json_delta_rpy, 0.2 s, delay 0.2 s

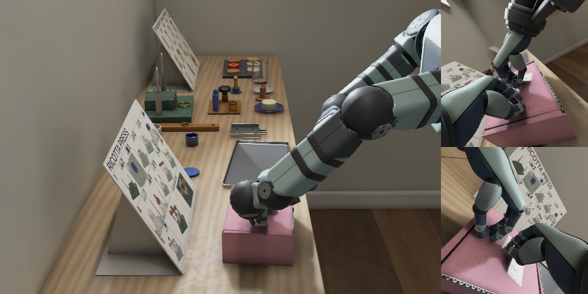R 497 89 948, 16 -6 -99, 94 -30 17, 0, tips 14 40 100, 17 46 104, 2 46 105, -10 43 102. L 504 141 943, -27 -31 -91, -25 94 -25, 6, tips 13 -30 104, 17 -49 105, 4 -49 105, -10 -48 101. Base. Camera 551 1380 1638, 3 -92 -39, -100 -3 -2

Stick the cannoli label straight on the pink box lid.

{}
